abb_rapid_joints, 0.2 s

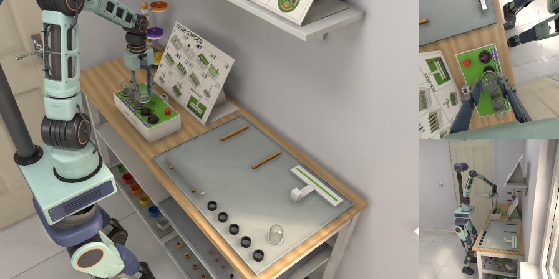R joints -44 17 -14 114 5 50 117, 389 224 181, 0 0 -100, -100 1 0, 43. Torso joints 408. Base. Camera -151 -935 1058, 44 60 -67, 80 -60 0
MoveAbsJ [-43.6,16.5,-13.7,113.8,5.5,50.2,117.4], vmax, fine, tool0;
g_MoveTo 43.0;
Set_torso [408.4];
Set_base [0.0,0.0,0.0];

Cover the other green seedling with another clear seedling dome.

MoveAbsJ [-43.3,17.3,-13.6,113.9,5.8,49.4,117.0], vmax, fine, tool0;
g_MoveTo 41.8;
Set_base [-0.2,0.0,0.0];
